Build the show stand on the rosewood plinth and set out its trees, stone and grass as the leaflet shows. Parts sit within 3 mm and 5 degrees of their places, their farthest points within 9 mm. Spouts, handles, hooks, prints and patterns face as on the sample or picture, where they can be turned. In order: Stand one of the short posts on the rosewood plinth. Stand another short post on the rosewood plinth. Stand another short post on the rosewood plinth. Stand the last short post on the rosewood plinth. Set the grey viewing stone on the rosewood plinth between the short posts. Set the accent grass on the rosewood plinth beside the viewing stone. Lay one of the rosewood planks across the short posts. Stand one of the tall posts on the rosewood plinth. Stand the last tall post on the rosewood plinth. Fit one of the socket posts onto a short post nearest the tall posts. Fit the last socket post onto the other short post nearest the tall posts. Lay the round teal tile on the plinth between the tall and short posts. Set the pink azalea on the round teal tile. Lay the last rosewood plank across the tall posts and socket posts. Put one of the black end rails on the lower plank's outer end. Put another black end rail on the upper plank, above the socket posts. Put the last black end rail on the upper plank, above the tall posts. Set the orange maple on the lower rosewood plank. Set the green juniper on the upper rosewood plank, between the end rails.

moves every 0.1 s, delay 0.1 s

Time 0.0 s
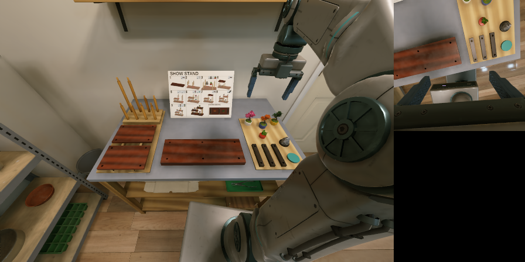C546 R558561353500600500599500485110e541517268

hold
R500498500
R500492500e500492500
R500485500e500484500
R500478500e500479500
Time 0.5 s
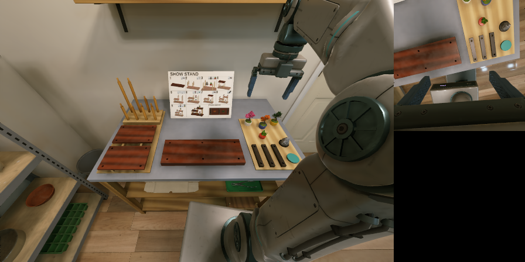C546 R558560353500600500599500485110e541518269

R500473500e500479501
R500475500e500479501
R500479500e500479500
R500480500e500479500
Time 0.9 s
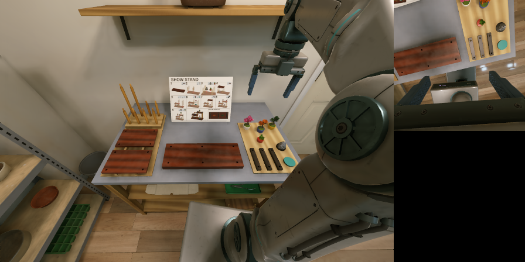C546 R558559353500600500599500485110e541518269

R500479500e500479500
R500479500e500479500
R500480500e500479500
R500480500e500479500
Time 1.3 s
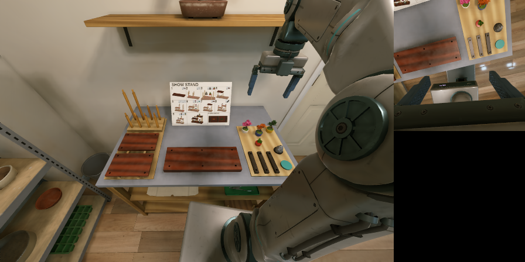C546 R558559353500600500599500485110e541518269

R500481500e500479499
R500485500e500479499
R500492500e500486499
hold
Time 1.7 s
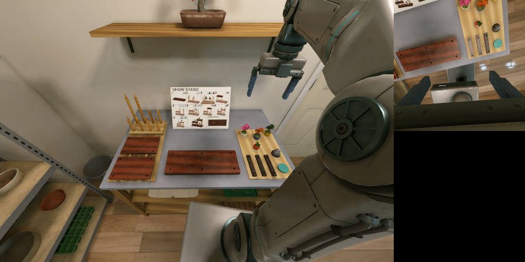C546 R558561353500600500599500485110e541518269

hold
hold
hold
hold
B498500504
